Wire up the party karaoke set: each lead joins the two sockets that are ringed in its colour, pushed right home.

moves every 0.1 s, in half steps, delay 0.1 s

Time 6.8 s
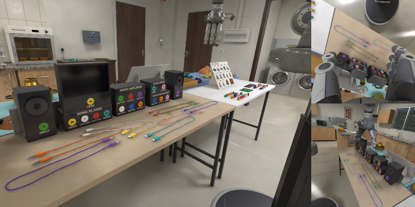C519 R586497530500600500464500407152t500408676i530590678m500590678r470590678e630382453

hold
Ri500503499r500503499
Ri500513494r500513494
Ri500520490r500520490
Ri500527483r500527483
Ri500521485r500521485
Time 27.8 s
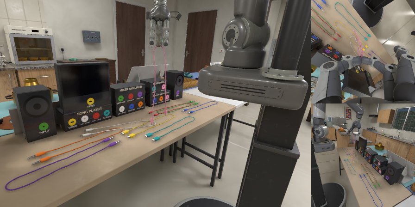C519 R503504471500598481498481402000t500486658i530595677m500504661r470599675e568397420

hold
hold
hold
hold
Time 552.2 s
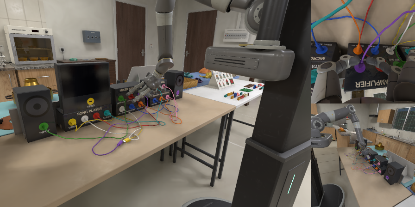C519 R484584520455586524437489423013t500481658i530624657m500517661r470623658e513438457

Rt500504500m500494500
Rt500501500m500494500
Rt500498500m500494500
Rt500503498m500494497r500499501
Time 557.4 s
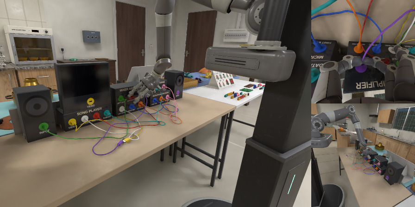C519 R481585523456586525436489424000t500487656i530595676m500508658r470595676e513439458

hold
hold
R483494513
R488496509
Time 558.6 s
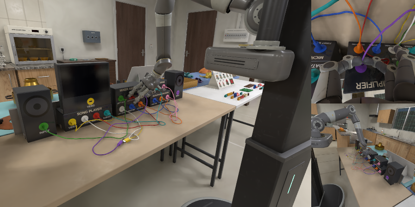C519 R482585522456586524436489424000t500487656i530595676m500508658r470595676e513439458

Rt500517489i500502499m500472479r500503499
R502498498t500506496i500514493m500488491r500514493
R504490492t500492502i500521487m500508500r500521488
R507482480t500488503i500524484m500515501r500516490
R505476456501508490500t500488502m500517501r500516489
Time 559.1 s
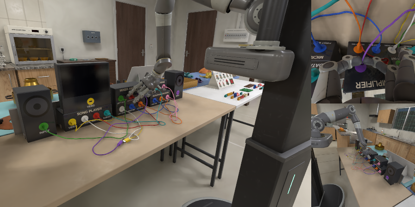C519 R482585522456586524436489424002t500484657i530607670m500509659r470608670e513438458

R500476438501516480500t500492501i500510492m500511502r500512491
R492484428499520474500t500497500m500503501
R490490428498520472500t500500499
R492494436499520474500
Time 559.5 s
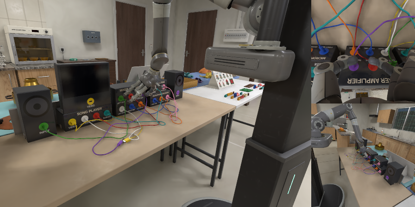C519 R482581511466590527430495429027t500474659i530623658m500524660r470624658e513430446

R491496442497518478500
R487494441497518480500r500502498
R484496429495522478500
R483500411493526476500
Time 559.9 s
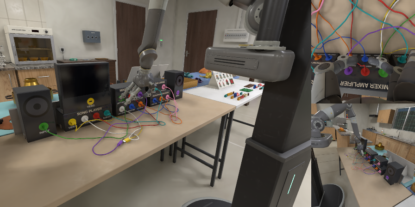C519 R480579496489595529420509441026t500474658i530625657m500524660r470623659e518423449

R478502403491528480500
R478506401493530484500
R478508401495530490500
R478510401498530496500
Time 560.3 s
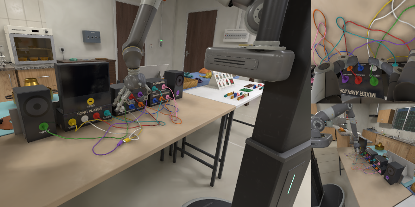C519 R477579478507597525412518456026t500474658i530625657m500524660r470623659e516426448

R478512401502532502500
R477514407506532508500
R479514413509530512500
R481516417513528513500
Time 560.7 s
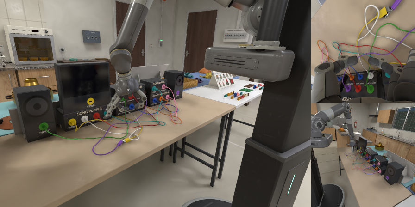C519 R472582456514596523404519479026t500474658i530625657m500524660r470623659e509429435

R482516423515528515500
R480516427517526515500
R482518431519524515500
R484524435521522515500
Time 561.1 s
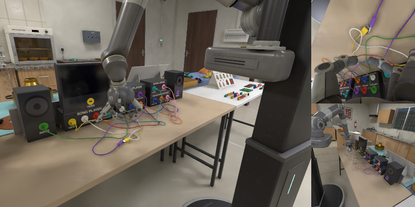C519 R467586436510595531400508505026t500474658i530625657m500524660r470623659e505432414

R484528437523522515500
R485530443523520513500
R487534455519514511500
R492534468512508507500
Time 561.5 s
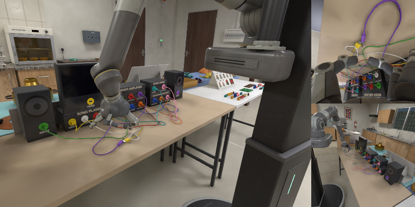C519 R463592422507589545403496523026t500474658i530625657m500524660r470623659e504442391

R497524484
R500514496
R500506500500500500500
R500500500
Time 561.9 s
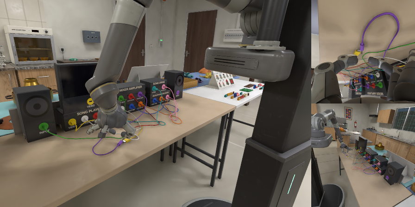C519 R462597418506587550404491526026t500474658i530625657m500524660r470623659e504450384

hold
hold
hold
hold
hold
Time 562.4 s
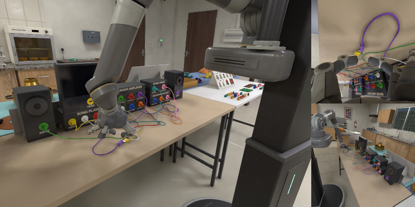C519 R462597418506587550404491526026t500474658i530625657m500524660r470623659e504450383

R500512500
R498524500
R496538498
R498546498500502500500
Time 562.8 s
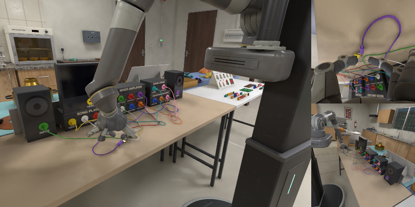C519 R462601418506586550404491526026t500474658i530625657m500524660r470623659e503452383

R498542498
R498532498
R500520500500500502500
R500512500
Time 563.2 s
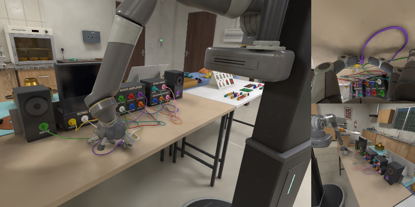C519 R461609418507586550404492527026t500474658i530625657m500524660r470623659e501461383

R500508500t500503501m500496500r500502498
Rm500495500
R498508500t500503502m500495500
Rt500502502m500495500
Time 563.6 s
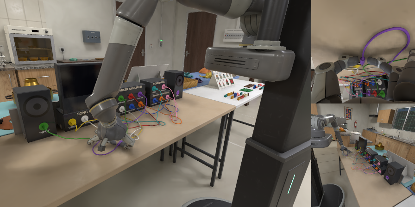C519 R461610418507586550404492527021t500476656i530625657m500521660r470622659e501462383

Rt500502502m500495500
Rt500502502m500495500
Rt500503502m500495500
Rm500495500
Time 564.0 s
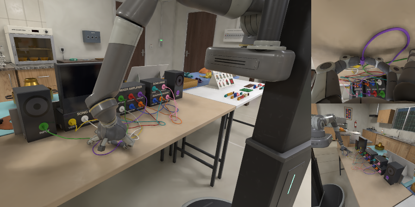C519 R461610417507587550404492527012t500479656i530625657m500514660r470622660e501462383

Rt500503502m500495500
Rt500501500i500499501m500495497
Ri500497503r500501499
Rt500502500i500495504m500494497
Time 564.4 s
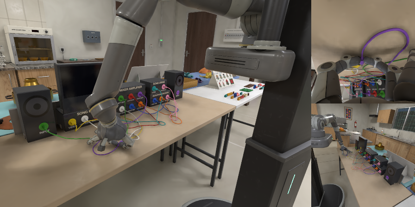C519 R461610417507587550404492527007t500481657i530624657m500511660r470622660e501462383

Rt500503500i500496503r500500499
Rm500495498r500500499
Ri500495504r500501499
R498506502
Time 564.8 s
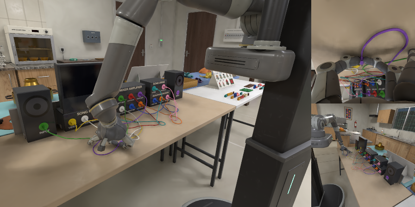C519 R461610418506587550404491527007t500480656i530622659m500511660r470617664e501462383

R498498502t500504500m500494497
R500490502i500494505r500503497
R502476502
R502464500t500504498m500494497r500503498
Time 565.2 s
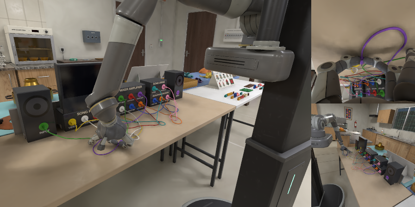C519 R461609418506587550404491527006t500481658i530619661m500510660r470617664e501461383

R500456500t500505498i500497502m500493497r500503498
R500452500t500506497i500496503m500492496r500502498
R500460500i500495504m500491495
R500474500t500507497i500495504m500490495r500498501
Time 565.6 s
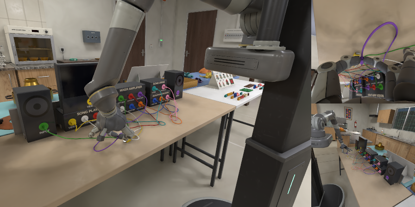C519 R461599418506587550404491527006t500481658i530614666m500511661r470617664e503452383

Rt500507496i500496503m500489494r500494504
R500498500t500508496i500498501m500488494r500492505
Rm500487493r500492505
Ri500498501r500492505
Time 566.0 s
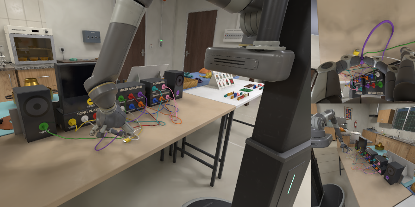C519 R461597418506586550404491527006t500481658i530609669m500511661r470610668e504450383

R500498500t500509495i500496502m500486492r500494504
R504486502i500495503r500495503
R510468507500498498500t500510494i500494503m500485491r500496502
R525446523494494496500i500494503m500484491r500496502
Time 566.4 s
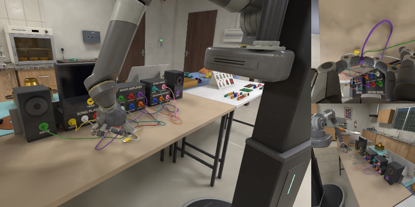C519 R462594418506586550404491527006t500481658i530605671m500510661r470603672e504448383

R542434542486490493500t500511494i500494503m500483490r500496502
R555434559483488489500t500511493
R564440566481486487500t500512493i500499501m500482489r500499500
R566450570481486487500i500502499m500482488r500502499
